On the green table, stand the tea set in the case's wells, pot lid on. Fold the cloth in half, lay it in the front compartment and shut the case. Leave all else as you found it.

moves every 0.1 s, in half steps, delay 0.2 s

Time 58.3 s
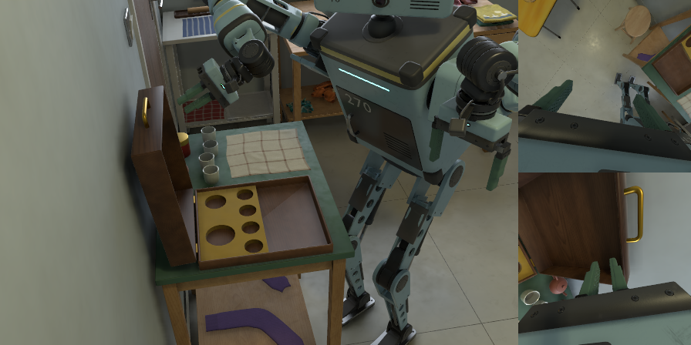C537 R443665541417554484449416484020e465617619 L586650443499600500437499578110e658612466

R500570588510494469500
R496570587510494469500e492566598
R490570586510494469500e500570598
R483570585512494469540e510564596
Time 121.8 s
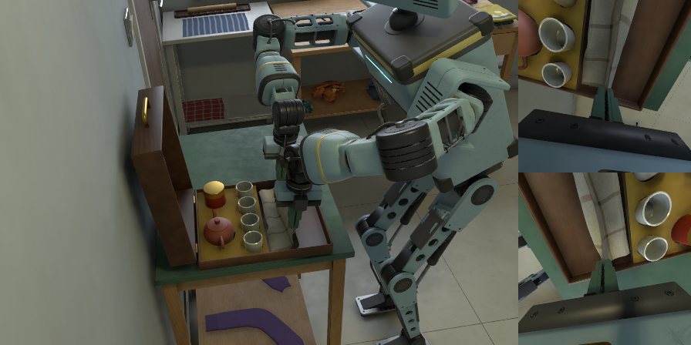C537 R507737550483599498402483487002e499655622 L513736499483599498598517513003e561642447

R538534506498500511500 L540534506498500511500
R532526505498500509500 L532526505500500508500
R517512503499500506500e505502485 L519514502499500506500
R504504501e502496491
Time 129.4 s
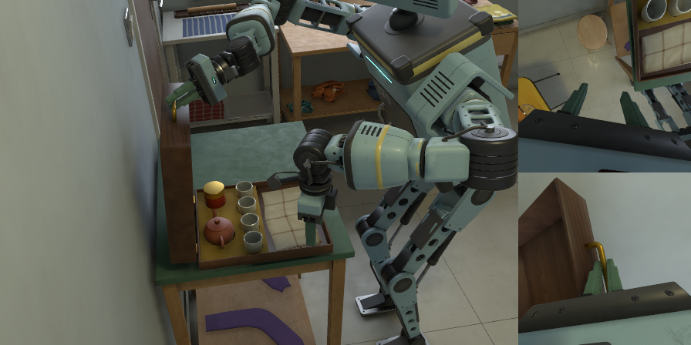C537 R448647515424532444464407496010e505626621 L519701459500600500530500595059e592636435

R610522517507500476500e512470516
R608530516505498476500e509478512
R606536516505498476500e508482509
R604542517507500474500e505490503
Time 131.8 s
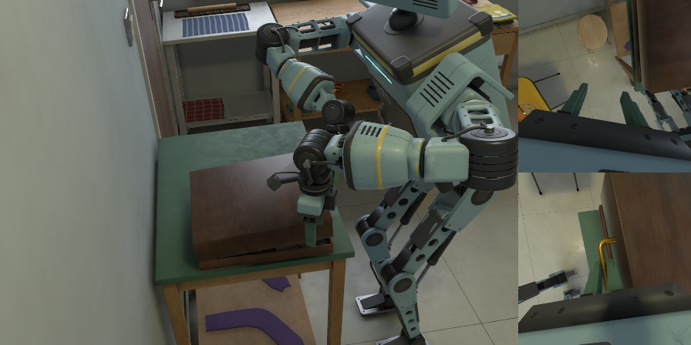C537 R535731527487587453403479487010e501657613 L519701459500600500530500595059e592636435

R502516502499500496500
R502512502499500496500
R502508500
R502508500500502498500
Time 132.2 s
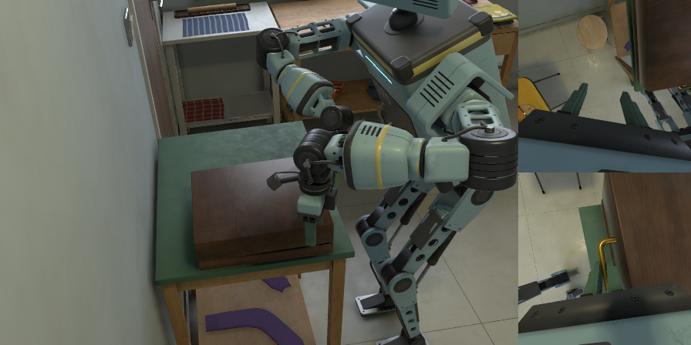C537 R536734527490588453403481486010e500660613 L519701459500600500530500595059e592636435

R502508500
R502508500500502498500
R502508500
hold
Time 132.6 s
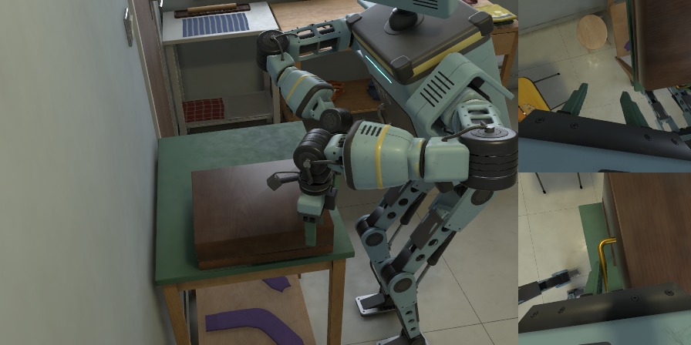C537 R536735527490588453403482486010e501661613 L519701459500600500530500595059e592636435

hold
R500504500
R500502500502502498510
R500502500500502498509
hold
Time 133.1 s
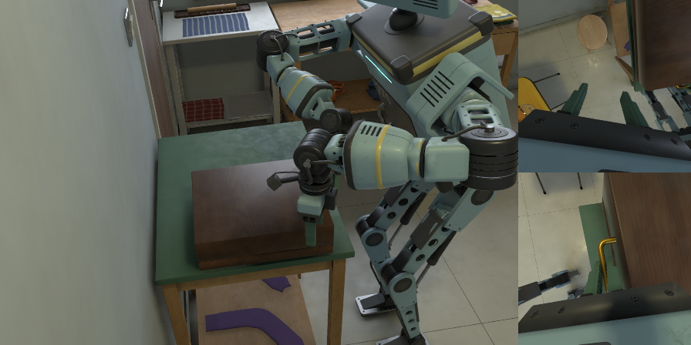C537 R536735527490588453403482487010e500662613 L519701459500600500530500595059e592636435

R500500500500500500500
R500496500
R502484508e499484504
R503470516e496472511
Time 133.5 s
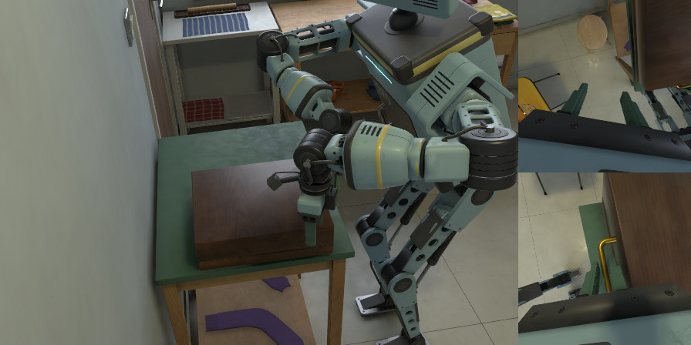C537 R536735527491588453402483487019e500662613 L519701459500600500530500595059e592636435

R503458524e496466517
R504450528e495462524
R511434524e498452519
R517422521500500500540e503444514
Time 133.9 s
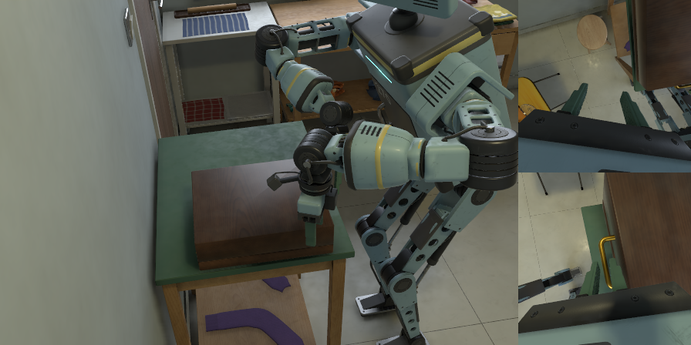C537 R537728531491588453402483487019e499655617 L519701459500600500530500595059e592636435

R519430512500500500540
R517446504500500500540
R511474502502500500530
R502492500
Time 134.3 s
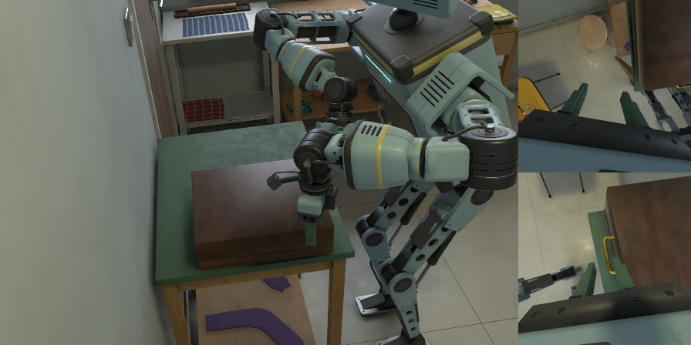C537 R540713534491587452402482487047e500645620 L519701459500600500530500595059e592636435

hold
R500500500
hold
hold
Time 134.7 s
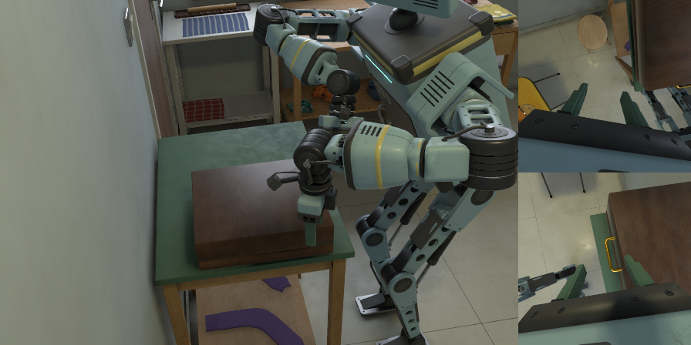C537 R541711534491588453402483487069e500644619 L519701459500600500530500595059e592636435

hold
hold
hold
hold
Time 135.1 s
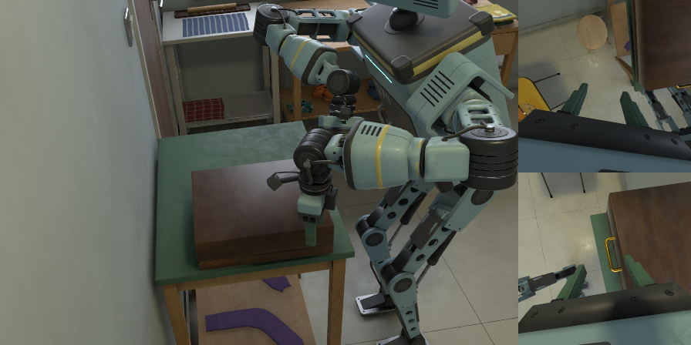C537 R541711534491588453402483487069e500644619 L519701459500600500530500595059e592636435

hold
hold
hold
hold
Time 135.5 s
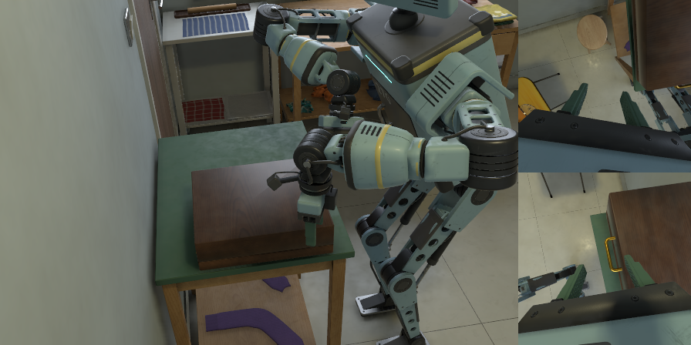C537 R541711534491588453402483487069e500644619 L519701459500600500530500595059e592636435

done
